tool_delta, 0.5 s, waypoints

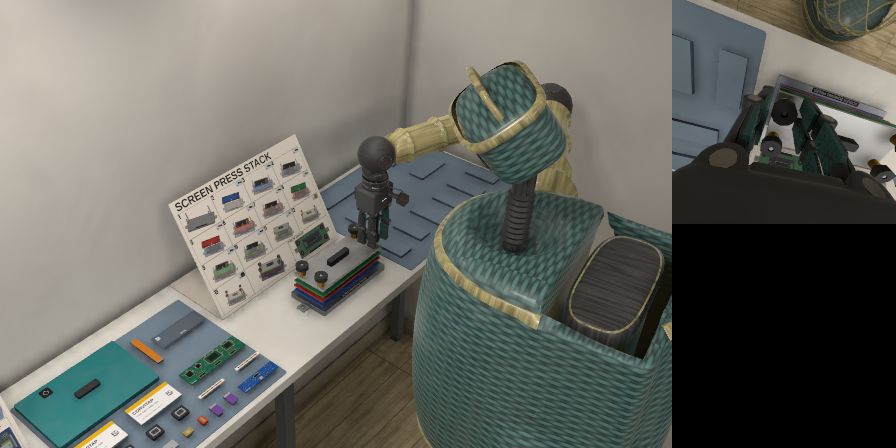R 103 1202 1589, 0 100 0, -63 0 -78, 37. Base. Camera 1306, 1 59 81, 100 -1 0

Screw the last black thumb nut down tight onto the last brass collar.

R500500500500500426480 B500500500
